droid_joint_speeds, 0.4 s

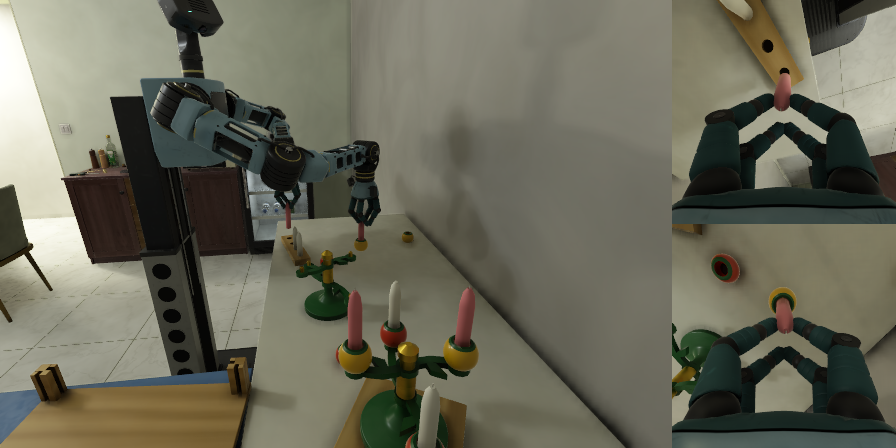R joints 57 17 -62 69 55 -92 18, 545 -94 166, 1 2 -100, 90 43 1, 10, tips 19 -12 129, 19 14 130, -19 4 130, -19 -5 130. L joints 72 56 -105 136 -119 77 -115, 293 160 159, 0 0 -100, -94 33 0, 12, tips 19 12 130, 19 -16 130, -19 -5 131, -19 6 131. Torso joints 835. Base. Camera 353 -1082 532, 9 93 -35, 99 -11 -2

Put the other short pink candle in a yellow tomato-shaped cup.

[0.01, -0.01, 0.00, -0.04, 0.00, 0.01, -0.02, 1.00, 0.000, 0.000, 0.000, 0.000, 0.000, 0.000, 0.000, 0.000, 0.000, 0.000, 0.000, 0.000, 0.00, -0.01, 0.00, -0.02, 0.01, 0.00, -0.01, 1.00, 0.000, 0.000, 0.000, 0.000, 0.000, 0.000, 0.000, 0.000, 0.000, 0.000, 0.000, 0.000, 0.000, 0.012, 0.002, -0.045]
